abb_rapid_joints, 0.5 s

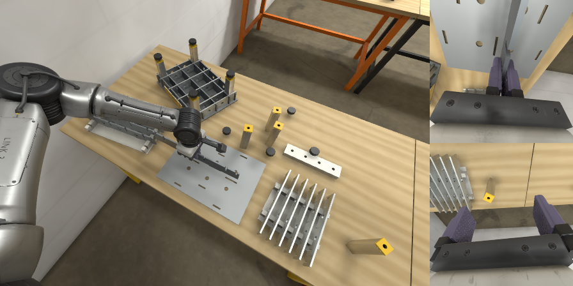R joints -32 127 15 101 119 -64 20, 480 -450 309, 0 0 -100, 0 -100 0, 94. L joints 91 44 -116 111 81 -66 -26, 465 210 113, 0 0 -100, -100 9 0, 5. Torso joints 373. Base. Head 23 60. Camera 221 26 705, 46 19 -87, 39 -92 0
T_ROB_R: MoveAbsJ [-32.3,127.4,14.8,101.5,118.9,-63.9,20.2], vmax, fine, tool0;
T_ROB_R: g_MoveTo 94.0;
T_ROB_L: MoveAbsJ [90.7,44.1,-115.6,111.0,80.8,-66.4,-26.4], vmax, fine, tool0;
T_ROB_L: g_MoveTo 4.9;
Set_torso [372.8];
Set_base [0.0,0.0,0.0];
Set_head [23.0,60.2];

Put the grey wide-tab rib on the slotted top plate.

T_ROB_R: MoveAbsJ [-31.8,127.5,14.9,101.4,119.2,-64.4,20.0], vmax, fine, tool0;
T_ROB_L: MoveAbsJ [90.1,34.7,-114.2,108.6,81.7,-67.2,-20.9], vmax, fine, tool0;
T_ROB_L: g_MoveTo 0.0;
Set_torso [368.6];
